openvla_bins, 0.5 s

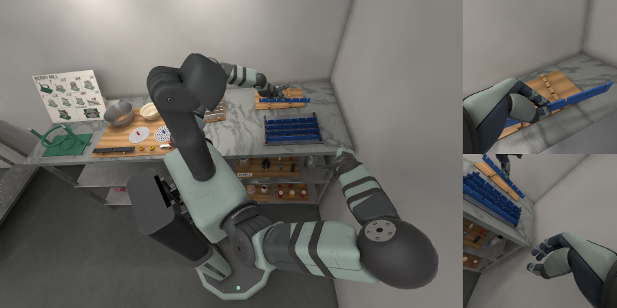R 382 36 751, 21 44 87, 44 -84 32, 14, tips 13 26 105, 20 53 106, 5 52 106, -9 34 55. L 283 -300 1129, 66 47 59, 0 78 -62, 0, tips 12 -30 104, 19 -41 105, 5 -44 105, -8 -34 53. Base. Camera 862, -13 -58 -81

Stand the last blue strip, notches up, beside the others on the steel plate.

129 129 128 128 128 128 45 128 128 128 128 128 128 128 128 128 128 128 128 145 169 107 109 109 114 0 128 128 128 128 128 128 128 128 128 128 128 128 128 128 128
